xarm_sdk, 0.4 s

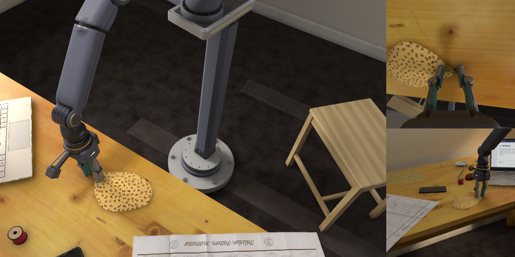R 639 79 18, -2 11 -99, 21 -97 -11, 31. Camera 855 572 827, -50 -38 -77, -66 75 6
arm.set_servo_cartesian([639.3, 78.9, 17.6, -173.8, -0.2, 12.1])
arm.set_gripper_position(270)

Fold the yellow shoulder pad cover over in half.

arm.set_servo_cartesian([638.2, 85.0, 15.5, -173.8, -0.1, 12.1])
arm.set_gripper_position(0)
